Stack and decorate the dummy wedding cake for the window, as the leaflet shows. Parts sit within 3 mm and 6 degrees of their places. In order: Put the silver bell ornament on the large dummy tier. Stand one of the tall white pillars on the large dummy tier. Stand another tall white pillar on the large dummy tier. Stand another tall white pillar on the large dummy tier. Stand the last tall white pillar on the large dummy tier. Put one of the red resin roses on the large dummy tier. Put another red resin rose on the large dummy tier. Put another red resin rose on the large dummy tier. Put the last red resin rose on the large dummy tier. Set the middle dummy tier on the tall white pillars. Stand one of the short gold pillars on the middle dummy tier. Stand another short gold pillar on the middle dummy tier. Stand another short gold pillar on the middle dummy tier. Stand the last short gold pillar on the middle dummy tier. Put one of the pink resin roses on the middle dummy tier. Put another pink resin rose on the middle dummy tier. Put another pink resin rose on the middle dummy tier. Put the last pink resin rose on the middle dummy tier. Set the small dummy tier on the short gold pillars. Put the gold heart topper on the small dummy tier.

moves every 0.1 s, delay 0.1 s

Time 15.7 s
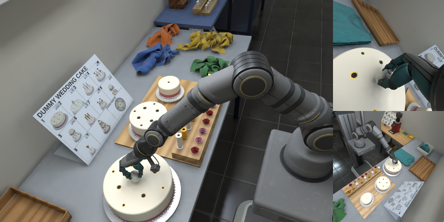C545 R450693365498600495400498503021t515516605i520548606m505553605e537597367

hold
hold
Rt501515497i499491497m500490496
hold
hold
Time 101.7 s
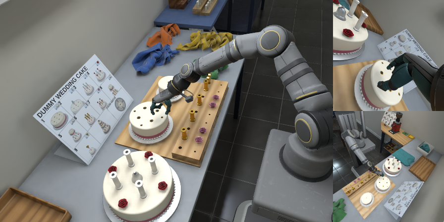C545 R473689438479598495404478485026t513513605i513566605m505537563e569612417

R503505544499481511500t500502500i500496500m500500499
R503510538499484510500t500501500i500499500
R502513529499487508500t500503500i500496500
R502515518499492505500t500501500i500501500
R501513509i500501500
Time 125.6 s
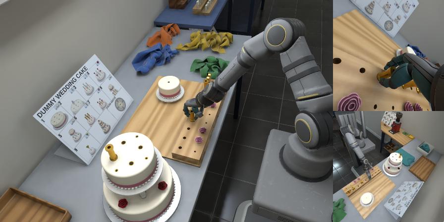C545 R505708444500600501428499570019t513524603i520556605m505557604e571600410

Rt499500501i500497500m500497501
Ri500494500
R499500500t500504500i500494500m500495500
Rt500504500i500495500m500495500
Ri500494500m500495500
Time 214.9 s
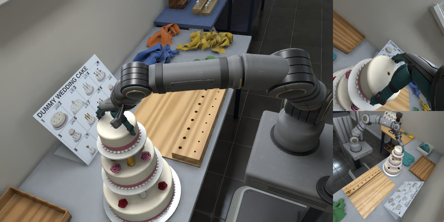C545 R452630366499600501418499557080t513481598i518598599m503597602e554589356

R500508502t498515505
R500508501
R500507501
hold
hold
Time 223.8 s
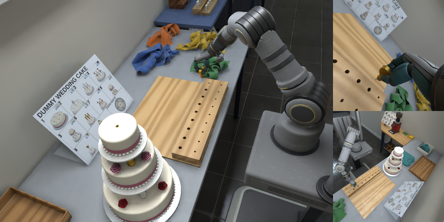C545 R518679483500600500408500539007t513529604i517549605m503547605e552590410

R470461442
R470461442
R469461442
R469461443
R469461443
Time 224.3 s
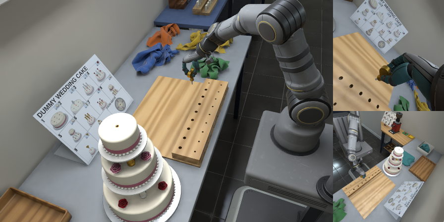C545 R506665462500600500408500539007t513529604i517549605m503547605e560580395

R469461443
R470461443
R470461443
R469461443
R469461443
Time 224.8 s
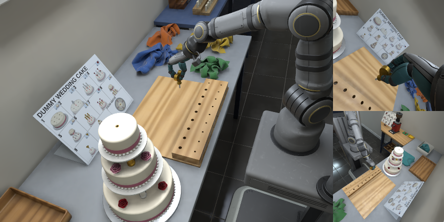C545 R493650439500600500408500538007t513529604i517549605m503547605e575575387

R469461443500500500500
R470460443
R470460443
R470461443
R470461443
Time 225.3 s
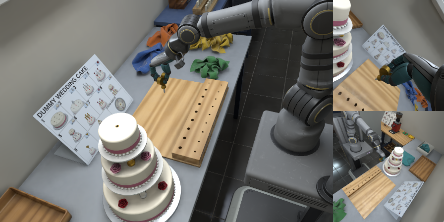C545 R479633415500600500407500538007t513529604i517549605m503547605e579574385

R470461443
R470461443
R470461443
R469462442e470510471
R468464441e465514469
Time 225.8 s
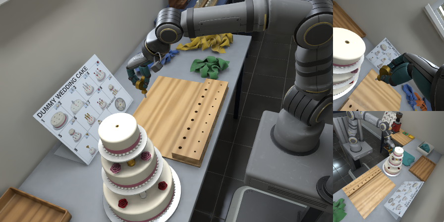C545 R467619394500600500408500538007t513529604i517549605m503547605e572575380

R469470441e463518469
R470480442e463522472
R474492449t499512496i500493498e467522476
R478503459
R485509473
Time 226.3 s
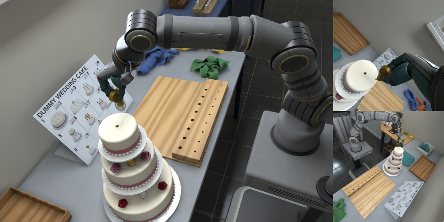C545 R454610370500600500408500538007t513529604i518549605m503547605e555584367

R492512486
R497511495
R499509500
R500506501
R500504502
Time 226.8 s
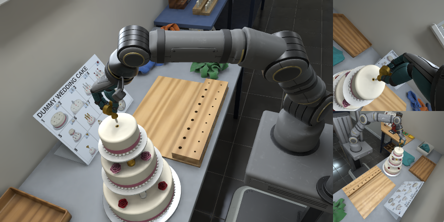C545 R452614367500600500408500538007t513529604i518549605m503547605e553585366

hold
hold
R500500501
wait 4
R501499503
hold
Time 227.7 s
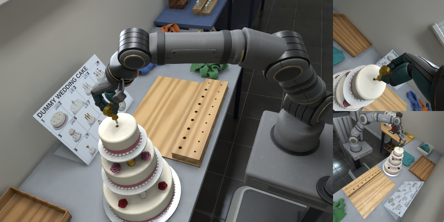C545 R452615366500600500408500538007t513529604i518549605m503547605e553585365

hold
hold
hold
R499502500500494502500
R498505500501489503500
R499507500
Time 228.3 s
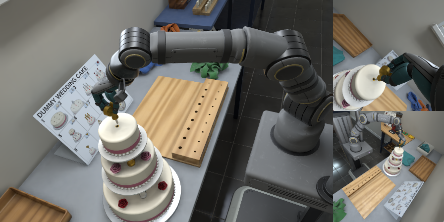C545 R451615367499600500407499536007t513529604i518549605m503547605e554585366

R499508500500493501500
R500512500
R500516501
R500517501
R501516501
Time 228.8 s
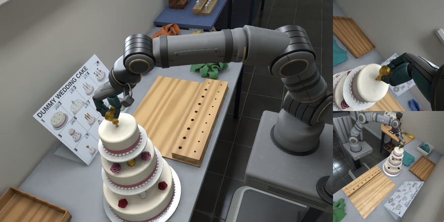C545 R451621366498600500404498528007t513529604i518549605m503547605e556583367

R500511501
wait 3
Rt500509497i499494498m501495498
R500499501t500503499i500498499m500498499
Rt500499500i500501500m500501500
Rt500499500i500502500
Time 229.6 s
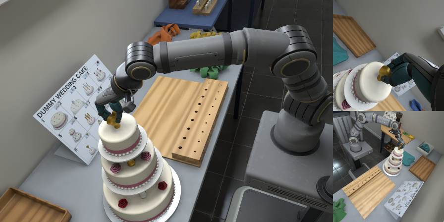C545 R451623366498600500404498528008t513528604i518549605m503548605e556583367

Rt500499500i500502500m500502500
R501496501t500501500i501500500m500500499
R501483501t500497500i500503500m500503500
R502468501t500491500i500509500m500511500
R511459498t500486500i500514500m500514500
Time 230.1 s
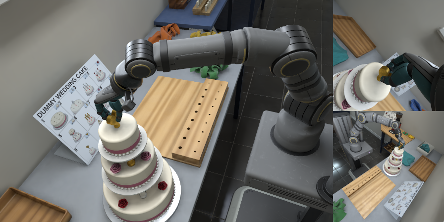C545 R451621366498600500404498528014t513525604i518553605m503551605e556583367

R523460493t500483500i500517500m500515500
R541470486t500482500i500518500m500517500
R556482481t500481500i500518500m501520500
R564494478t500483499i500515500m501520500
R563501479t500483496i500516497m500518498
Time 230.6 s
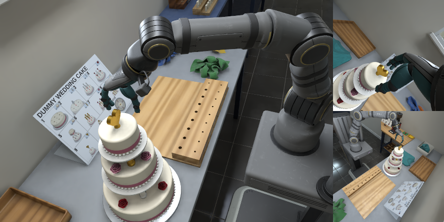C545 R467608360497600500404497528072t513497605i518582605m503581606e569577371

R551508483t500489497
R537511488t500494498
R521510493
hold
hold
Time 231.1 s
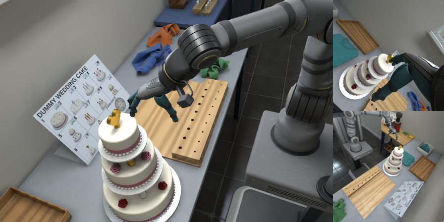C545 R481611354497600500404497528080t513486602i518592602m503592604e579574381

R501500500500499500500
hold
hold
R500500502500500500500
hold
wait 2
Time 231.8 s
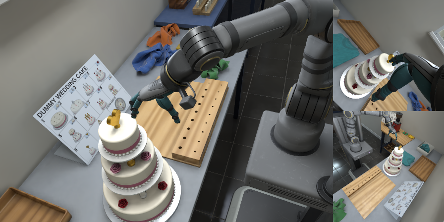C545 R481612354497600500404497527080t512486602i518592602m503592604e580574381

R499499501
hold
hold
hold
hold
hold
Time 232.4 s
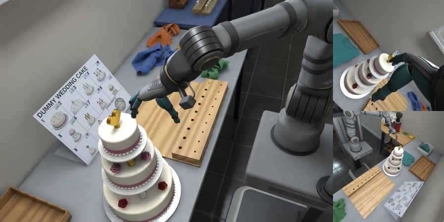C545 R481611354497600500404497527080t512486602i518592602m503592604e580574381

hold
hold
hold
hold
hold
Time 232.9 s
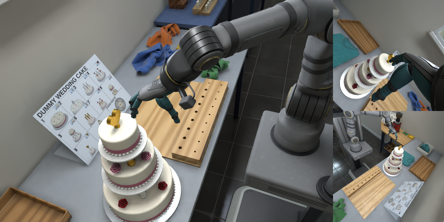C545 R481611354497600500404497527080t512486602i518592602m503592604e580574381

done
